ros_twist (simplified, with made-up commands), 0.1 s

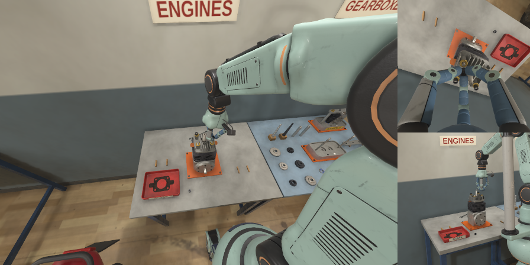R 390 89 296, 0 0 -100, 13 99 0, 7, tips 0 -13 146, 10 5 146, -9 5 146. Base. Head -8 50. Camera 47 199 744, 64 -9 -77, -14 -99 0

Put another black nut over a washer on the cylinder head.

twist: {linear: {x: 0.000, y: 0.000, z: 0.000}, angular: {x: 0.00, y: 0.00, z: 0.00}}
gripper: {position: 0.000}
thumb: {thumb_x: 0.000, thumb_y: 0.000, thumb_z: 0.000}
index: {index_x: 0.000, index_y: 0.000, index_z: 0.000}
middle: {middle_x: 0.000, middle_y: 0.000, middle_z: 0.000}
cmd_vel: {linear: {x: 0.000, y: 0.000}, angular: {z: 0.00}}
head: {pan: 0.00, tilt: 0.00}
